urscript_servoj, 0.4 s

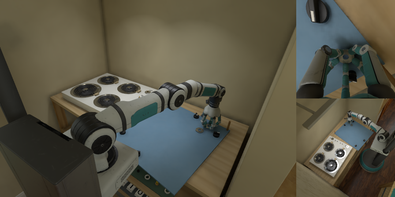R joints 20 80 30 0 70 91, 766 -250 27, 0 0 -100, -35 -94 0, 35, tips 0 -23 145, 25 -8 145, 16 22 145, -16 22 145, -25 -9 145. Torso joints 772. Base. Camera -222 -376 761, 74 44 -51, 52 -85 2
servoj([0.3419, 1.4004, 0.5174, 0.0024, 1.2257, 1.5896])
rq_move(198)
set_thumb([0.000, -0.023, 0.145])
set_index([0.025, -0.008, 0.145])
set_middle([0.016, 0.022, 0.145])
set_ring([-0.016, 0.022, 0.145])
set_little([-0.025, -0.009, 0.145])
set_torso([0.772])
set_base([0.000, 0.000, 0.0000])

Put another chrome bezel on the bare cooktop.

servoj([0.2698, 1.2019, 0.7878, 0.0022, 1.1517, 1.6616])
rq_move(222)
set_thumb([0.000, -0.011, 0.139])
set_index([0.007, -0.002, 0.136])
set_middle([0.004, 0.006, 0.136])
set_ring([-0.005, 0.007, 0.136])
set_little([-0.007, -0.002, 0.135])
set_base([0.000, 0.000, -0.0001])
